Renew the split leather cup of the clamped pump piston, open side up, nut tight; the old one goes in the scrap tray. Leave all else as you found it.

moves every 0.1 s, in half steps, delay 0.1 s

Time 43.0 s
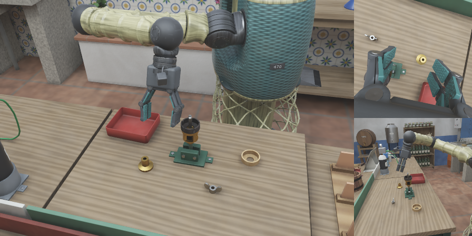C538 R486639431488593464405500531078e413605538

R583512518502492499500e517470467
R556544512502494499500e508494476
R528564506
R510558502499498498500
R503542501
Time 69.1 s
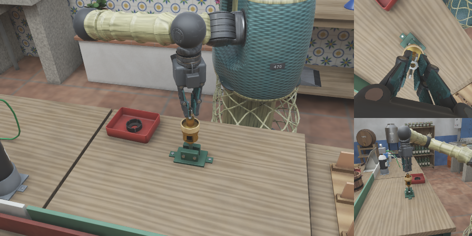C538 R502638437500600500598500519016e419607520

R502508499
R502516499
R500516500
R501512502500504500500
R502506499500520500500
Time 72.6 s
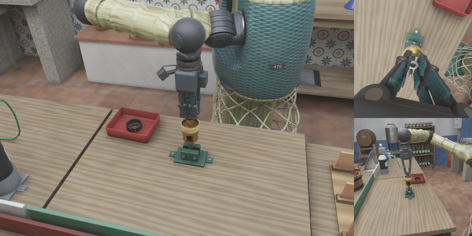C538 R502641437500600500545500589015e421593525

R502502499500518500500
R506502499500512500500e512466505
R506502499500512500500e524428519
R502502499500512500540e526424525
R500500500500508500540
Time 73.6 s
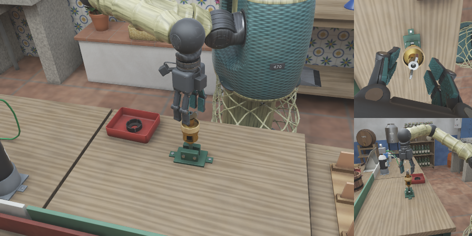C538 R502641437500600500562500578063e425581529

hold
R502500499500456500500
R503498501500412500500
R500500500500398500500
R500500500499396498500
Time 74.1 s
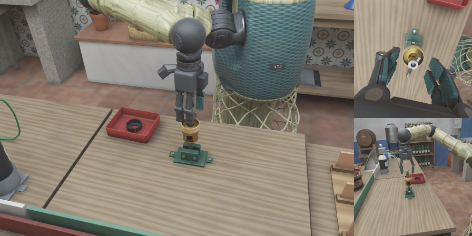C538 R502641437500600500524500597063e424584528

R501500502499396498500
R503500501500396500500
R502500499500396500500
R502500499500396500500e494522492
R501498502500398500500
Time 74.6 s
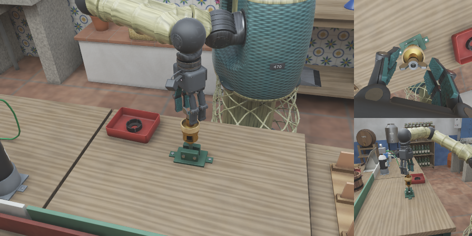C538 R502642437500600500431500572063e422589526

R501500502500398500500
R502500499500396500500
R502500499500396500500
R500498500501398497500
R501498502501398497500
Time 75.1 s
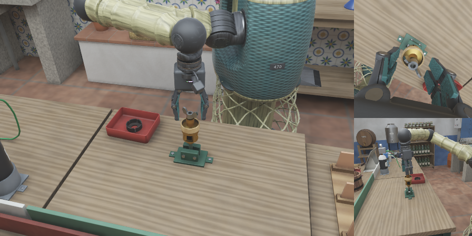C538 R502641437500600500402500482063e421593525

R501500502500398500500e495518494
R503500501500398500500
R502500499500400500500
R500500500500402500500
R501500502500402500500
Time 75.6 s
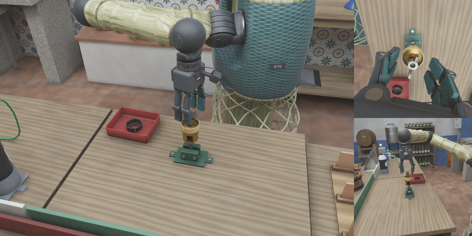C538 R502641437500600500459500409063e420597524

R503498501500402500500
R502500499500402500500
R502500499502400499500
R501498502502400499500e497516495
R501498502500402500500
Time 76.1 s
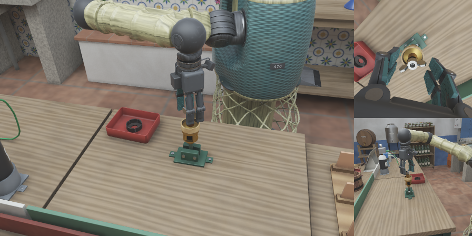C538 R502641437500600500551500414063e420599523

R500500500499402498500
R502500499500402500500
R503500501500402500500
R503500501500400500500
R500498500500402500500
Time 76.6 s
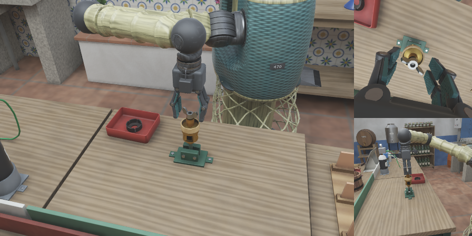C538 R502641437500600500600500491063e419602522

R500500500500404500460
R502500499500418500460
R503498501500438500460
R501498502500464500463
hold
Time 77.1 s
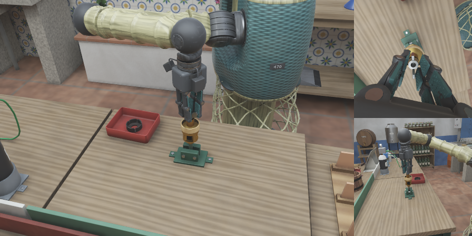C538 R502641437500600500579500562018e419603522

hold
R502500499
R502500499500506500500
R502500499500538500500
R502500499500576500500e500500500
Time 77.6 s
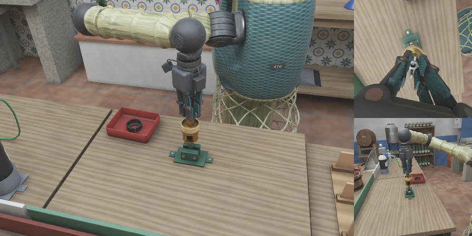C538 R502641437500600500581500559016e419603522

R502500499500594500500
R502500499500600500500
R502500499500600500500
R502500499501600502500
R502500499501600502500
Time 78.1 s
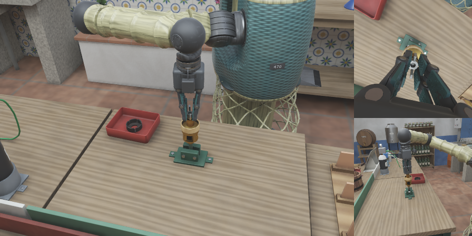C538 R502641437500600500596500473016e419601522

R502500499498598501500
R502500499498600501500e501496502
R502500499500600500500
R502500499500600500500
R502500499501598502500
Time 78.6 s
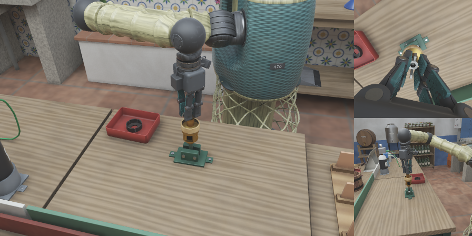C538 R502642437500600500533500406016e420599523

R502500499501598502500
R502500499498598501500
R502500499498598501500e501494502
R502500499500600500500
R502500499500600500500
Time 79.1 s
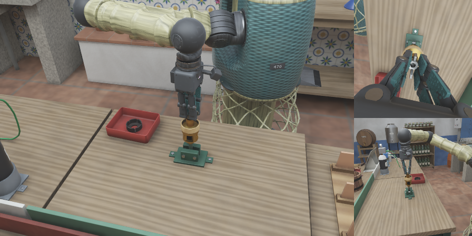C538 R502642437500600500443500418016e420596524

R502500499498598501500
R502500499500602500500
R502500499501604502500
R502500499501604502500e504488503
R502500499498604501500
